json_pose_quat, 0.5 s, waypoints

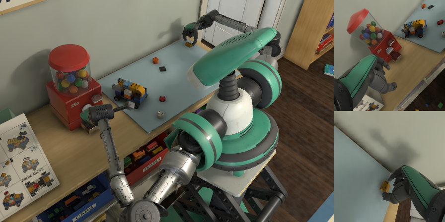R 623 -502 35, 0 0 -100, 100 -1 0, 23, tips 15 20 124, 15 74 125, 6 43 74, -10 40 66, -21 39 59. L 394 334 178, 0 -1 -100, -93 38 0, 29, tips 15 -17 124, 15 -77 125, 6 -44 74, -10 -41 66, -22 -39 60. Base. Camera -280 829 1140, 42 -55 -72, -75 -66 6
{"right": {"position": [0.623, -0.502, 0.035], "rotation": [0.000, -0.711, -0.704, 0.001], "gripper": 0.023, "thumb": [0.015, 0.020, 0.124], "index": [0.015, 0.074, 0.125], "middle": [0.006, 0.043, 0.074], "ring": [-0.010, 0.040, 0.066], "little": [-0.021, 0.039, 0.059]}, "left": {"position": [0.394, 0.334, 0.178], "rotation": [0.001, 0.557, -0.830, 0.002], "gripper": 0.029, "thumb": [0.015, -0.017, 0.124], "index": [0.015, -0.077, 0.125], "middle": [0.006, -0.044, 0.074], "ring": [-0.010, -0.041, 0.066], "little": [-0.022, -0.039, 0.060]}, "base": [0.000, 0.000, 0.000]}

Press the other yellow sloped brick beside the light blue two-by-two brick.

{"right": {"position": [0.623, -0.502, 0.031], "gripper": 0.014, "thumb": [0.015, 0.027, 0.124], "index": [0.015, 0.067, 0.125]}, "left": {"middle": [0.007, -0.043, 0.074], "little": [-0.021, -0.040, 0.059]}}
